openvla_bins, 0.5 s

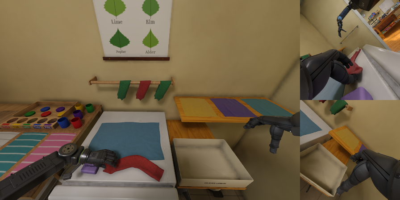R 386 131 355, 0 85 52, 0 -52 85, 81, tips 13 -10 103, 18 89 104, 3 90 105, -11 90 102, -24 88 86. L -190 325 492, 57 70 44, -82 49 29, 28, tips 13 -20 104, 18 -59 105, 3 -60 105, -11 -60 102, -23 -61 91. Base. Head 0 32. Camera 668, 0 -85 -52

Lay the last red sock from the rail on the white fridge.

128 128 128 128 128 128 255 128 128 128 128 128 128 128 128 128 128 128 128 128 128 128 108 108 118 128 119 125 92 128 128 128 128 128 128 128 128 128 128 128 128 128 128 128 128 128 128 128 128
